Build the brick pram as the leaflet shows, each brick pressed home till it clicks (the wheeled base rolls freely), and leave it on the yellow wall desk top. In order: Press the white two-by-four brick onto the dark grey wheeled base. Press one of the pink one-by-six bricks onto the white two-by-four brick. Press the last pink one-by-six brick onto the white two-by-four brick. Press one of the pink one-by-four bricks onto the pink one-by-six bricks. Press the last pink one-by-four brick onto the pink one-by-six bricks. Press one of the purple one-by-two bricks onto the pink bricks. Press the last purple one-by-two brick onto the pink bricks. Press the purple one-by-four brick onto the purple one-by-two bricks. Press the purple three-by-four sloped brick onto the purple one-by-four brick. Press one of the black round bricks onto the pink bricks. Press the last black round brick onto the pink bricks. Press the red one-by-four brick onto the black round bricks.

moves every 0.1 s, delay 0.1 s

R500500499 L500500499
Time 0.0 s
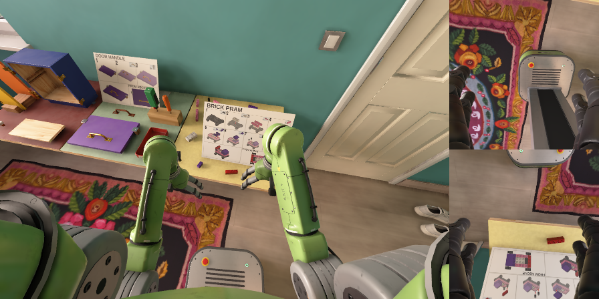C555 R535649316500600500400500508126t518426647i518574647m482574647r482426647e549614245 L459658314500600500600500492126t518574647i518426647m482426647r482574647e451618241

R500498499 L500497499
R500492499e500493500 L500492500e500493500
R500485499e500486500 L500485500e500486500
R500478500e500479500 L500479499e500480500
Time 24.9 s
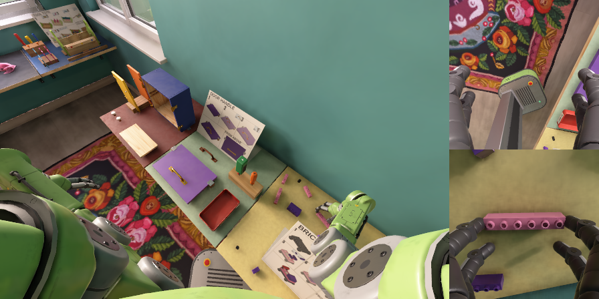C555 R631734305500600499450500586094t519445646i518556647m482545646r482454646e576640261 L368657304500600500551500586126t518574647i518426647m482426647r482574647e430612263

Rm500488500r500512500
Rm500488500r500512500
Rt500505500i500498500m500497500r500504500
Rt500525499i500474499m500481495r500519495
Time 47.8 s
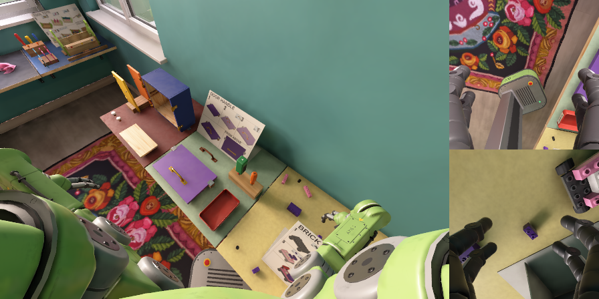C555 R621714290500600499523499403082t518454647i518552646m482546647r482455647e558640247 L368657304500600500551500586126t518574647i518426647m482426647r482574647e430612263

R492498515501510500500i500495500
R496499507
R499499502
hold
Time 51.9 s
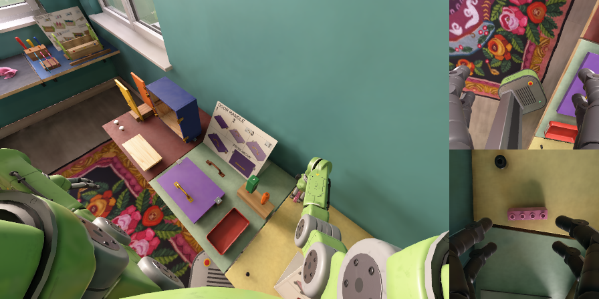C555 R597723337500600500445500416076t518454647i518546646m482546647r482455647e565638271 L368657304500600500551500586126t518574647i518426647m482426647r482574647e430612263

R496518498
R497519498500499500500
R498517498
R499513499t500502500i500497500m500497500r500503500
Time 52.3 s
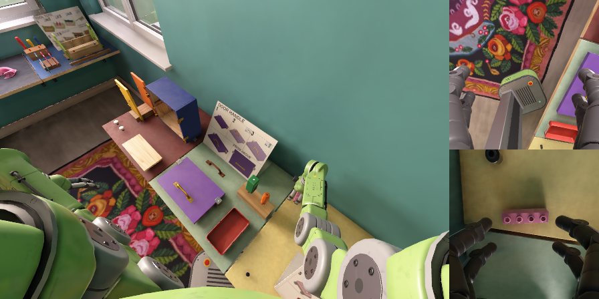C555 R596729337500600500446500416076t518454647i518546646m482546647r482455647e565638272 L368657304500600500551500586126t518574647i518426647m482426647r482574647e430612263

R500508499t500508500i500491500m500491500r500508500
R500505498t500511500i500488500m500488500r500512500
R501502499t500512500i500488500m500488500r500512500
Rm500488500r500512500
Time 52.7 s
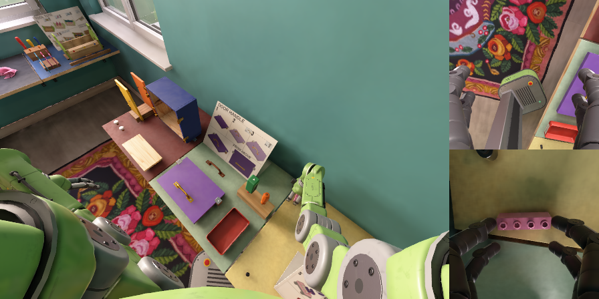C555 R595734337500600500446500416062t518461647i518539647m482538647r482461647e566637274 L368657304500600500551500586126t518574647i518426647m482426647r482574647e430612263

R500500499t500499500i500501500m500488500r500512500
Rt500501500i500499500m500492500r500508500
Rt500516496i500478495m500484494r500517494
Rt500531491i500458486m500468484r500533484
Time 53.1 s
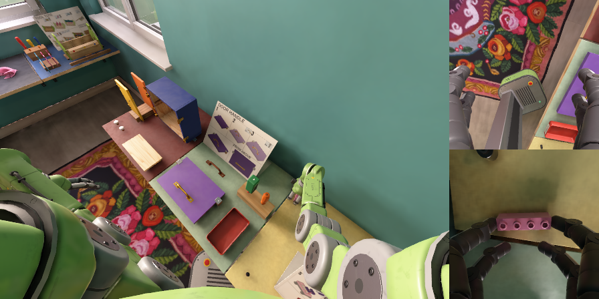C555 R596734337500600500446500416061t518462647i518539647m482525647r482475647e566637274 L368657304500600500551500586126t518574647i518426647m482426647r482574647e430612263

Rt500540484i500446475m500460475r500541474
Rm500473484r500527483
R500496499t500542483i500444472m500476486r500524485
R500491499t500541484r500524486
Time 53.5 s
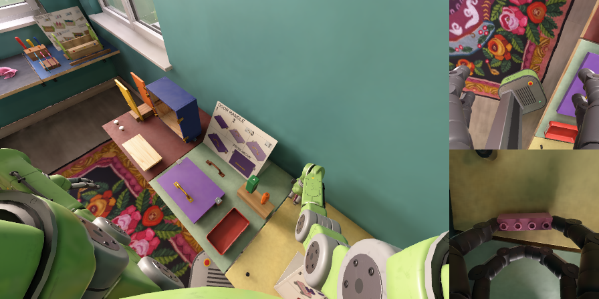C555 R595734337500600500446500416056t518465646i518538646m482505638r482495638e566637274 L368657304500600500551500586126t518574647i518426647m482426647r482574647e430612263

R500484500i500444473
R501478497
R507475487500501500500
R514477474500502500500
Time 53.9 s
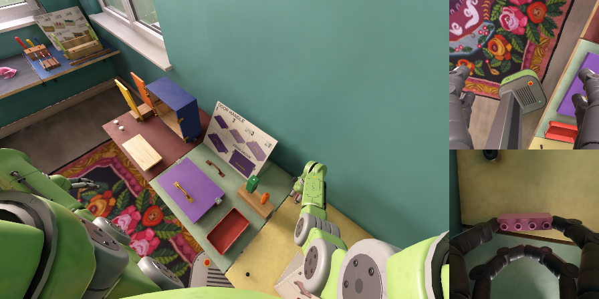C555 R595728337500600500446500416056t518465646i518538646m482505639r482495639e564638271 L368657304500600500551500586126t518574647i518426647m482426647r482574647e430612263

R522483459500503501500
R528488449499503501500
R531492443499504500500
R531494443499504500500
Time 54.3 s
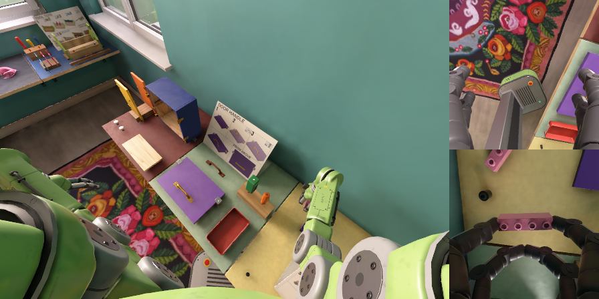C555 R603720322500600501443500418056t518466646i518538646m482505639r482495639e562641259 L368657304500600500551500586126t518574647i518426647m482426647r482574647e430612263

R530496443499503500500
R530495444499503499500
R530495443499504499500
R530495444499504500500
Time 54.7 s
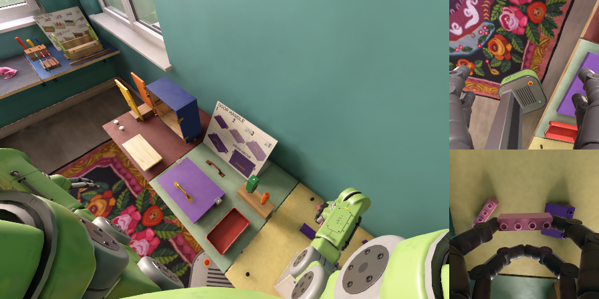C555 R616718299500600501439500421056t518466646i518538646m482505639r482495639e559642249 L368657304500600500551500586126t518574647i518426647m482426647r482574647e430612263

R530495444499503500500
R530495444499503500500
R530494444499503499500
R530493444499503499500
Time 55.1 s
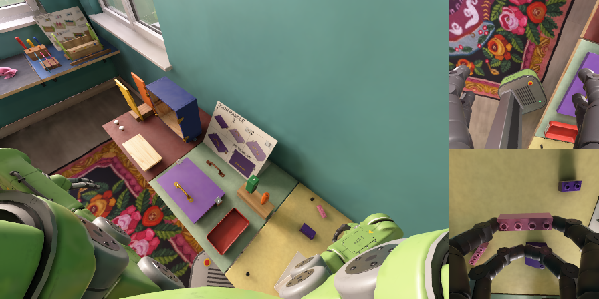C555 R628716276499600501435500424056t518466646i518538646m482505639r482495639e559641245 L368657304500600500551500586126t518574647i518426647m482426647r482574647e430612263

R529494446499503500500
R528496450499503500500
R523502458499503500500
R518507467
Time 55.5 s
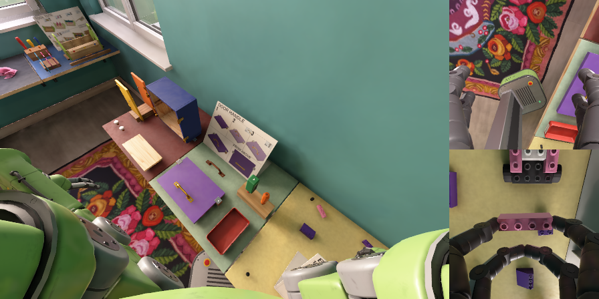C555 R639713255499600501432500427056t518466646i518538646m482505639r482495639e564640243 L368657304500600500551500586126t518574647i518426647m482426647r482574647e430612263

R510511479499502499500
R505511490
R501508497
R501502499
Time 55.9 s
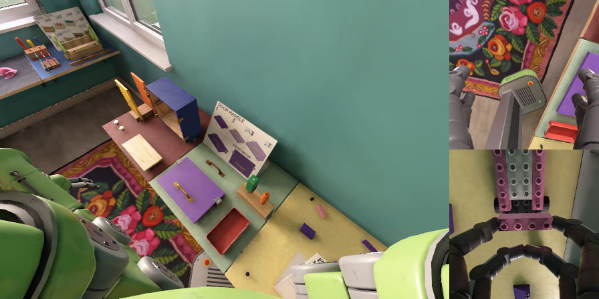C555 R644717245500600501430500429056t518466646i518538646m482505639r482495639e568640242 L367657304500600500551500586126t518574647i518426647m482426647r482574647e430612264

hold
hold
R499503503
R499507507
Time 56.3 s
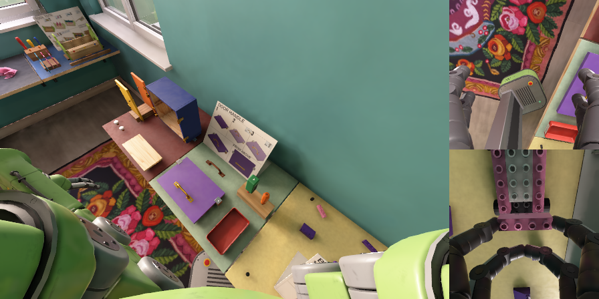C555 R644718245500600500430500429056t518466646i518538646m482505639r482495639e569640242 L368657304500600500551500586126t518574647i518426647m482426647r482574647e430612263

R499511506499500501500
R499512502
R500511499500500500500
R500507499
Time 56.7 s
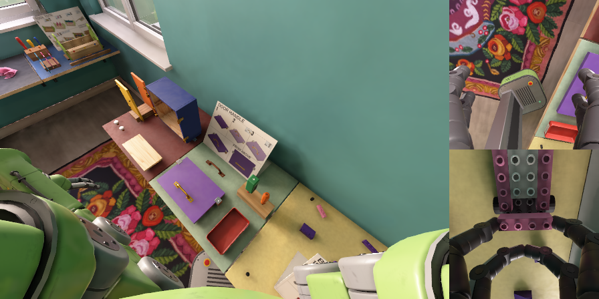C555 R644722247499600499430499429056t518466646i518538646m482505639r482495639e570641243 L368657304500600500551500586126t518574647i518426647m482426647r482574647e430612263

R500503499
hold
hold
R501500499
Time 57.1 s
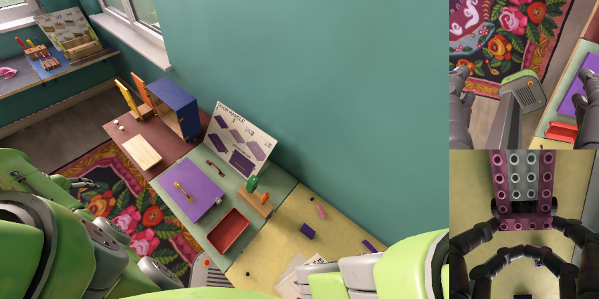C555 R644724247499600500430499429056t518466646i518538646m482505639r482495639e570641243 L368657304500600500551500586126t518574647i518426647m482426647r482574647e430612263

R502501499
R501501499
R500501499
R500501499
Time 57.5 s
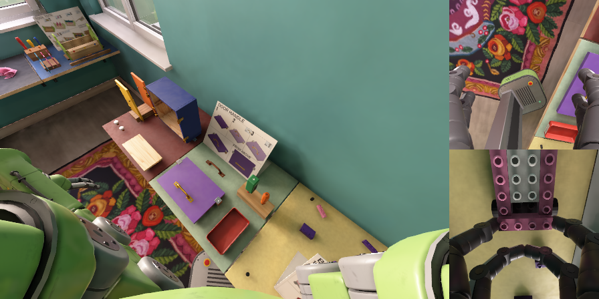C555 R644724247499600500430499429056t518466646i518538646m482505639r482495639e571641243 L367657304500600500551500586126t518574647i518426647m482426647r482574647e430612263

R500502499
hold
hold
R500501500
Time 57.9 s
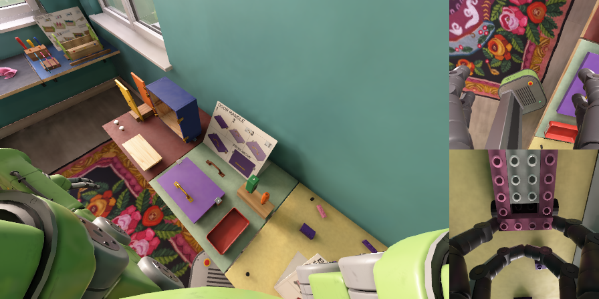C555 R644725247500600500430499429056t518466646i518538646m482505639r482495639e571641243 L368657304500600500551500586126t518574647i518426647m482426647r482574647e430612263

hold
hold
R500501499
hold
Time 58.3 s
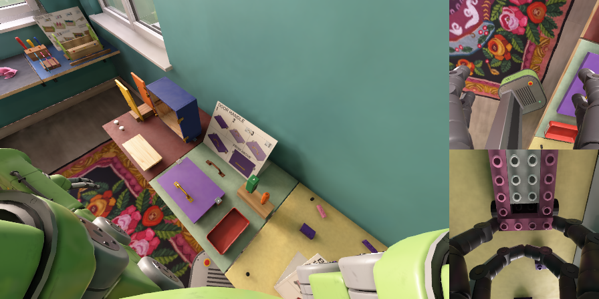C555 R644725247500600499430499429056t518466646i518538646m482505639r482495639e571641243 L368657304500600500551500586126t518574647i518426647m482426647r482574647e430612263

hold
Rt500537486i500448477m500478486r500522485
R499500500t500517496i500474494m500489494r500511494
Rt500499500i500500501m500499500r500500501
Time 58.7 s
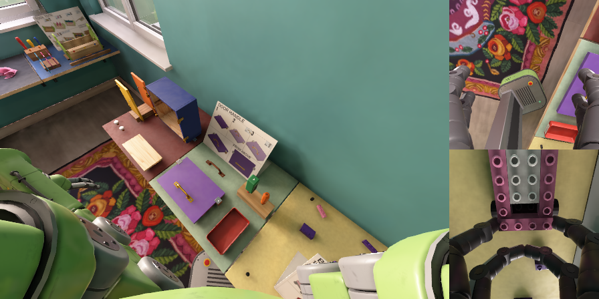C555 R644725247500600499430499429056t518465646i518538646m482505639r482495639e571641243 L368657304500600500551500586126t518574647i518426647m482426647r482574647e430612263

Ri500501500m500501500r500499500
Rt500499500i500501500m500501500r500499500
R500499499t500499500i500501500m500501500r500499500
R500496499t500497500i500503500m500503500r500497500
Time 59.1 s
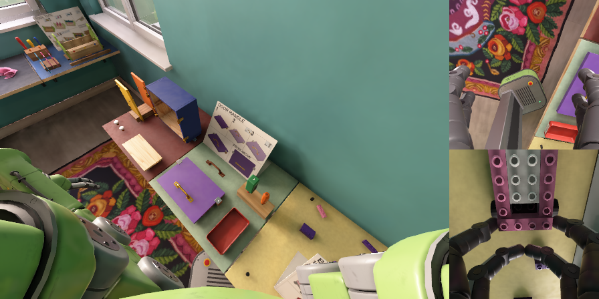C555 R644725247500600499430499429062t518463646i518541646m482507640r482493640e571641243 L368657304500600500551500586126t518574647i518426647m482426647r482574647e430612263

R500492499t500500501i500499500m500513507r500487506
R501486500t500515497i500478496m500498501r500502500
R502482498t500530492i500458487m500477489r500523488
R508487491500499499500t500532489i500455482m500463477r500538477
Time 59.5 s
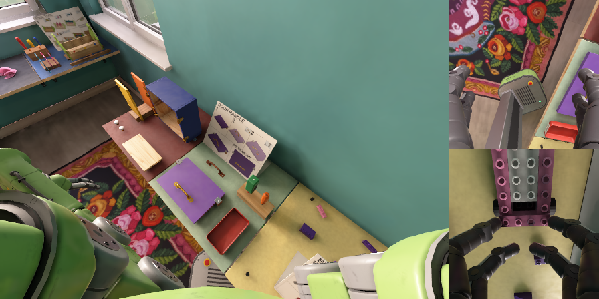C555 R644721247500600500430500429043t518471645i518530645m482511643r482489642e570641243 L367657304500600500551500586126t518574647i518426647m482426647r482574647e430612263

R515496483499499499500t500524491i500468485m500477485r500523486
R515500483499500499500t500487507i500519510m500519506r500481507
R511501488499500499500t500485508i500522512r500480507
R505501494
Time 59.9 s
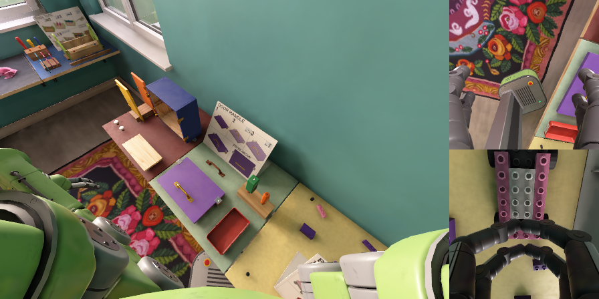C555 R649719241501600499430500429009t518485643i518510641m482511643r482490643e573639242 L368657304500600500551500586126t518574647i518426647m482426647r482574647e430612263

Rm500508502
hold
hold
hold
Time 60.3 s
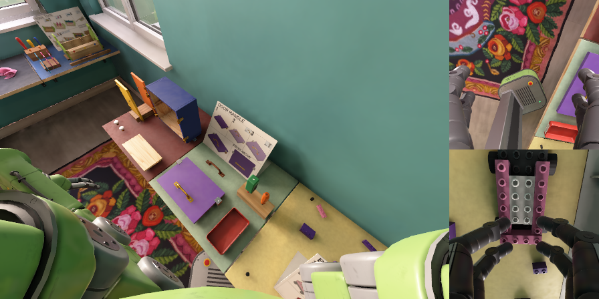C555 R650719240501600498430500428031t518476647i518523647m482524646r482476647e574639241 L367657304500600500551500586126t518574647i518426647m482426647r482574647e430612263

hold
R502502501500503500500
R503504503500506500500
R502503502
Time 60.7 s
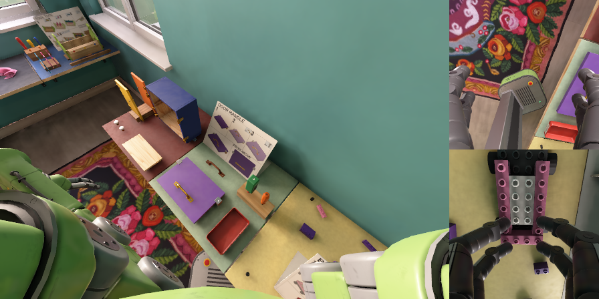C555 R651720241501600498428500430031t518476647i518523647m482524646r482476647e575639242 L368657304500600500551500586126t518574647i518426647m482426647r482574647e430612263

R500503501500502500500
R499503500
R499504500
R498506499
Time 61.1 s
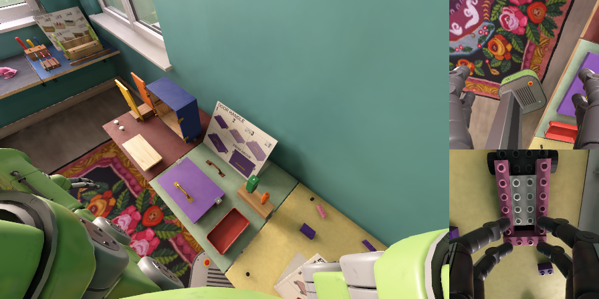C555 R651720241502600498426500433031t518476647i518523647m482524646r482477646e576639242 L368657304500600500551500586126t518574647i518426647m482426647r482574647e431612263

R498507499
R497508500
R497509500
Ri500501500
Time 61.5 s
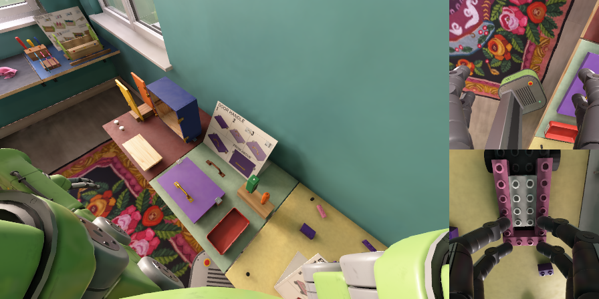C555 R652721241502600498426500433031t518476647i518523646m482524646r482476646e576639242 L368657304500600500551500586126t518574647i518426647m482426647r482574647e431612264

Rm500501501
hold
Rm500501502
hold
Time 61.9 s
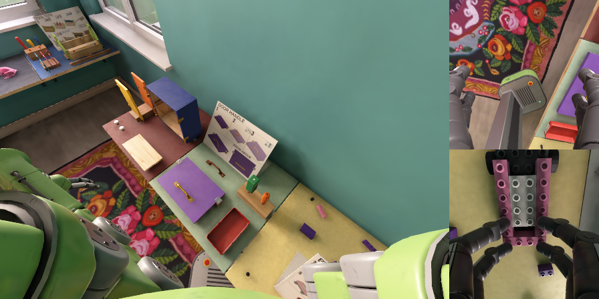C555 R651721241502600498426500433031t518476647i518523646m482523646r482476646e576639242 L368657304500600500551500586126t518574647i518426647m482426647r482574647e431612263

Rr500499501
Ri500502501
Rm500502502
R499503500
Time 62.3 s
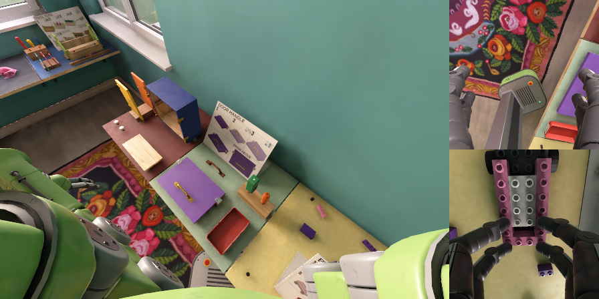C555 R651721241502600498426500433031t518476647i518523646m482523646r482476646e576639242 L368657304500600500551500586126t518574647i518426647m482426647r482574647e431612263

R500499500
R501493500m500503501r500500501
R500486501500501500500t500498500i500502500m500506500r500498500
R498481507502510501500t500492500i500507500m500508499r500493500
